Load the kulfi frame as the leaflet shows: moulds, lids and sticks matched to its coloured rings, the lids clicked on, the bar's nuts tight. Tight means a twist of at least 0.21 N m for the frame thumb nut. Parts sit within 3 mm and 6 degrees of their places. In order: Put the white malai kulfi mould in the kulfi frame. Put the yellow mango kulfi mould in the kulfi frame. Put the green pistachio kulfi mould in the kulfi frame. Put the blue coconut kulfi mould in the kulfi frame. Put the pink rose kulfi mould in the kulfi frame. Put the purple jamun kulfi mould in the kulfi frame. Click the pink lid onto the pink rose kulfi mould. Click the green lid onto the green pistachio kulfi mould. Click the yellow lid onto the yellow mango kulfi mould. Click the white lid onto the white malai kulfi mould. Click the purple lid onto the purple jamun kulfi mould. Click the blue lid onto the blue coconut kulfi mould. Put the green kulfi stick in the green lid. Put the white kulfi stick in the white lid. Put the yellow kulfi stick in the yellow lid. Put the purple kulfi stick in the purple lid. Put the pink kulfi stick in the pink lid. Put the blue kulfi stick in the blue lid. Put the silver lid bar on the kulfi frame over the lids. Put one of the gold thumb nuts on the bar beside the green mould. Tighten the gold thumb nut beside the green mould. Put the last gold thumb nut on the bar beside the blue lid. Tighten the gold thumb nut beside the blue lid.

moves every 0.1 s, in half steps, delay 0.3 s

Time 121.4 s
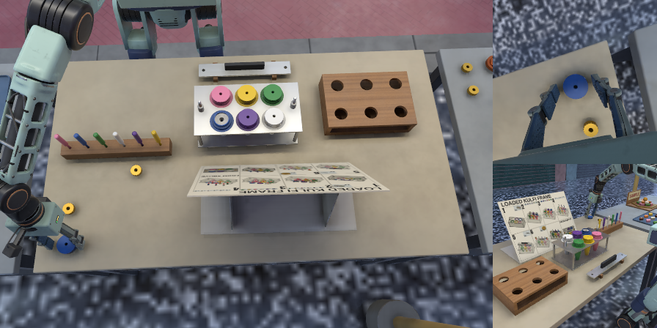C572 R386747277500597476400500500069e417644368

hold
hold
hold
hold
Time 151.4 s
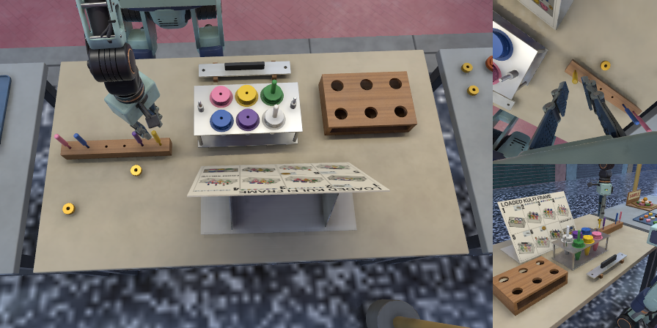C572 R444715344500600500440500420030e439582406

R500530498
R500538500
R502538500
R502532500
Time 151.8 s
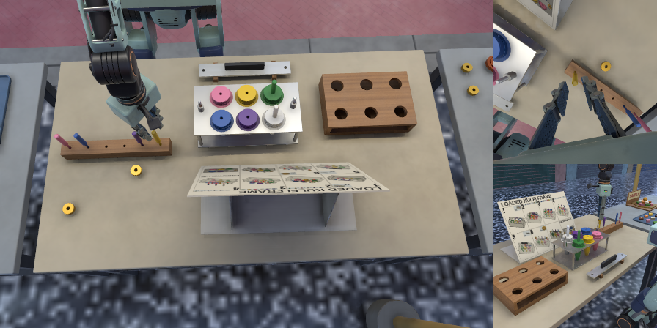C572 R444718344500600500440500420030e439583405

R500522500
R500514500
hold
hold
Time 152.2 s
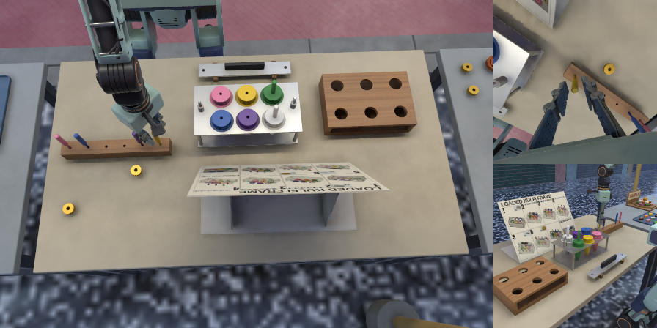C572 R444725344500600500440500420030e439586400

R500500500500500500476
hold
R500500500
hold
hold
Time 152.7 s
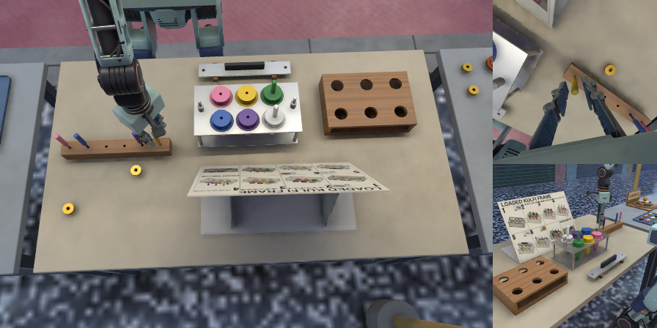C572 R444726344500600500440500420030e439587399

hold
hold
hold
R500486500
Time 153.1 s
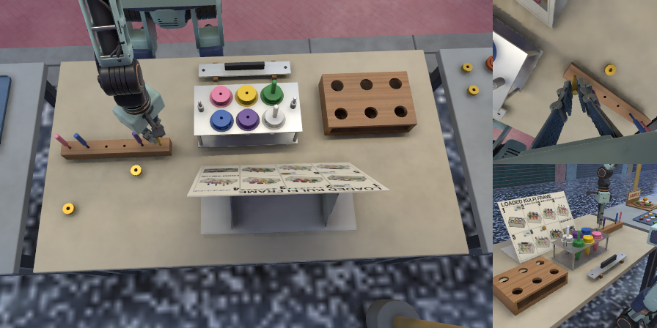C572 R444726344500600500440500420011e439587399

R500470500
R500450502
R500438500
R500446500
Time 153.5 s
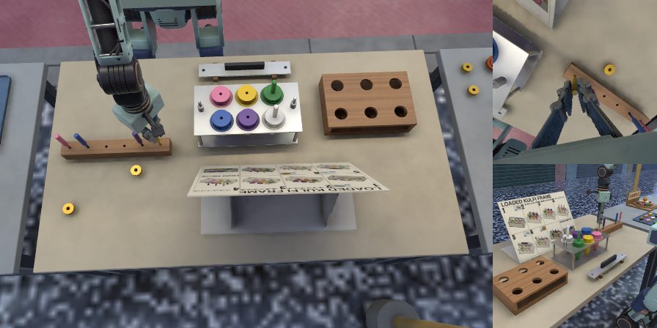C572 R444724344500600500440500420011e439586399

R498464500
R498484500
hold
R500500500
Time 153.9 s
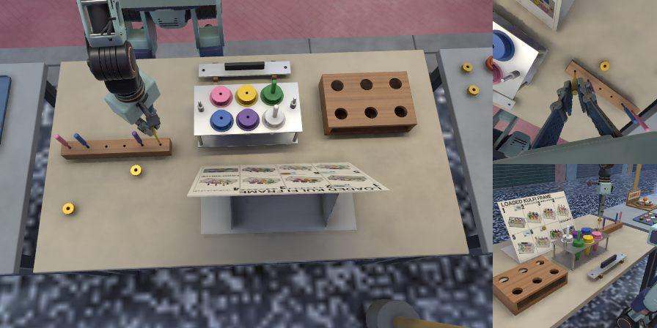C572 R444713344500600500440500420011e439581407

hold
R500498500
R500488500
R500472500
R502450502
R506436504
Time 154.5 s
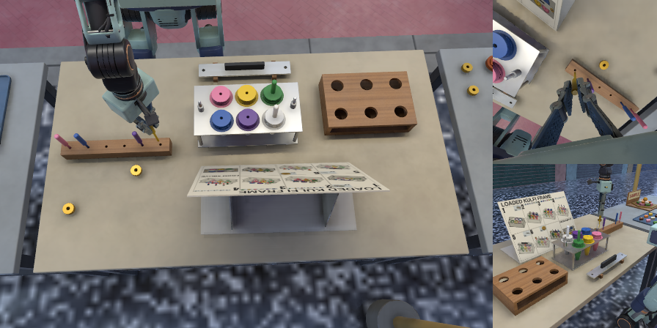C572 R444711344500600500440500420011e439580408

R523440512
R544456523
R569476535
R588490543500498500500
